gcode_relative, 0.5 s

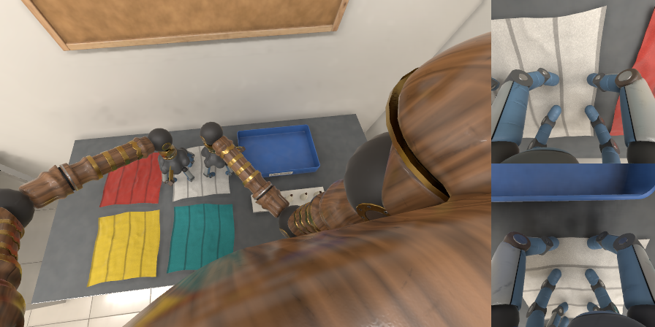R 527 -119 840, 1 0 -100, -40 92 0, 75, tips 0 -47 179, 47 0 179, 0 47 179, -47 0 179. L 582 50 841, 0 0 -100, -40 92 0, 74, tips 0 47 179, 47 0 179, 0 -47 179, -47 0 179. Base. Head -28 64. Camera 92 -28 1761, 38 -20 -90, -46 -89 0

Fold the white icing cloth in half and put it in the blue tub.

T1 G91 G1 X0.1 Y0.2 Z-3.5 A0.0 B0.0 C0.0 S75.1
T2 G91 G1 X0.1 Y0.4 Z-4.7
